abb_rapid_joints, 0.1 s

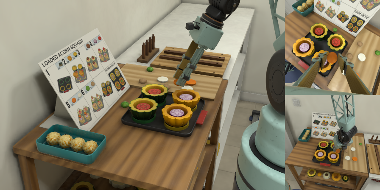R joints 89 39 126 62 28 -150, 188 -611 122, 42 0 -91, 4 -100 2, 48. Torso joints 228. Base. Camera 424 618 713, -6 -88 -48, -100 7 0
MoveAbsJ [88.6,39.2,125.9,62.4,28.5,-150.1], vmax, fine, tool0;
g_MoveTo 48.2;
Set_torso [228.4];
Set_base [0.0,0.0,0.0];

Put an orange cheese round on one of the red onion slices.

MoveAbsJ [89.6,39.4,129.2,64.5,27.4,-154.4], vmax, fine, tool0;
g_MoveTo 45.8;
Set_base [0.0,0.1,0.0];
